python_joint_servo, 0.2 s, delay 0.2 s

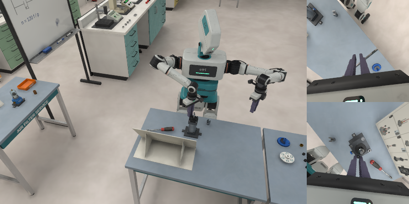R joints 121 18 -120 107 -64 65 30, 397 -58 163, 0 0 -100, 71 -71 0, 10. L joints 99 76 -76 114 -79 109 -89, 374 370 257, 1 0 -100, -78 63 -1, 14. Torso joints 369. Base. Camera 1636 -54 1348, -74 -17 -65, -20 98 -3
right.servo_j([2.119, 0.314, -2.098, 1.872, -1.124, 1.132, 0.527])
right.gripper.move(0.010)
left.servo_j([1.722, 1.320, -1.329, 1.982, -1.379, 1.904, -1.547])
left.gripper.move(0.014)
torso.move(0.369)
base.move(0.000, 0.000, 0.000)

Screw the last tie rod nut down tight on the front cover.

right.servo_j([2.233, 0.214, -2.223, 1.865, -0.989, 1.011, 1.388])
right.gripper.move(0.025)
